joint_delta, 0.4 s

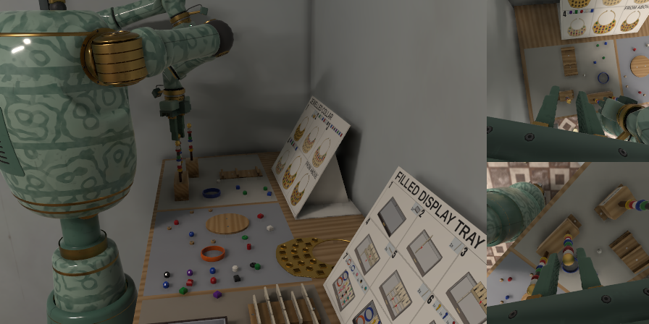R joints 98 -3 -113 85 -105 80 -46, 398 63 183, 0 0 -100, 95 32 0, 26. L joints 100 32 -79 81 -113 100 -41, 557 124 408, 19 -34 -92, -86 -50 0, 26. Torso joints 453. Base. Camera -505 -1140 591, 67 67 -32, 70 -71 -4

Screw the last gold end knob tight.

R521493475502538466021500 B500500500
